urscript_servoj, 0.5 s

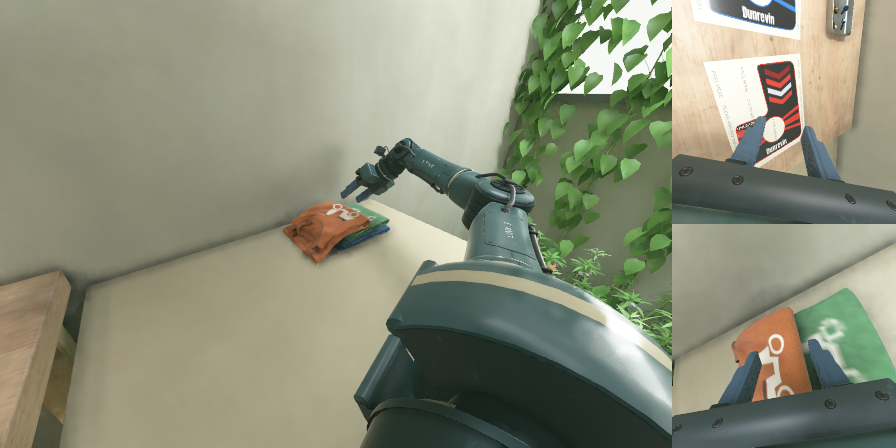R joints 101 89 -94 52 -59 64 -16, 449 -714 112, 71 10 -69, -29 -86 -43, 58. L joints 104 72 -78 128 85 -79 -69, 445 250 192, 60 -17 -78, 61 -54 58, 44. Torso joints 271. Base. Head -56 28. Camera 80 -76 407, 49 -73 -47, -83 -56 0
servoj([1.7610, 1.5543, -1.6423, 0.9056, -1.0329, 1.1194, -0.2774]) # right
rq_move(120) # right
servoj([1.8219, 1.2625, -1.3537, 2.2259, 1.4768, -1.3732, -1.2038]) # left
rq_move(153) # left
set_torso([0.271])
set_base([0.000, 0.000, 0.0000])
set_head([-0.9791, 0.4891])

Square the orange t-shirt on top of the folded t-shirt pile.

servoj([1.7029, 1.5569, -1.6762, 0.9159, -0.9327, 1.0747, -0.3318]) # right
set_head([-0.9776, 0.4893])
